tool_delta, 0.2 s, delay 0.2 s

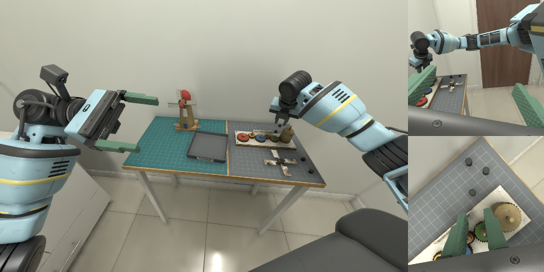R 353 362 513, 25 92 30, 82 -4 -57, 23. L -126 166 233, 99 7 -11, -13 31 -94, 110. Head -17 41. Camera 463, 0 66 75, 100 0 0

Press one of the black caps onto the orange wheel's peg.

R522496528512485471505 L500500500 E499500
